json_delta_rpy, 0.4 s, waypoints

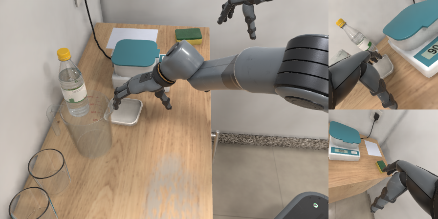R 574 95 1026, 0 0 -100, 100 0 0, 96, tips 17 -13 122, 29 106 124, 6 107 125, -18 107 121. L 603 437 899, 3 1 -100, -78 -63 -3, 96, tips 17 25 116, 30 -118 116, 6 -120 117, -19 -119 114. Camera 72 800 1549, 53 -44 -73, -64 -77 -1

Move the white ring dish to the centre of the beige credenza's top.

{"right": {"position": {"x": 0.2, "y": -0.2, "z": -37.2}}, "left": {"position": {"x": -0.1, "y": -0.1, "z": -0.5}, "rotation": {"roll": 0.1, "pitch": 0.1, "yaw": 0.0}, "thumb": {"thumb_x": 0.0, "thumb_y": 0.2, "thumb_z": 0.7}, "index": {"index_x": 0.0, "index_y": 0.8, "index_z": -0.1}, "ring": {"ring_x": 0.5, "ring_y": 0.0, "ring_z": 0.0}}}
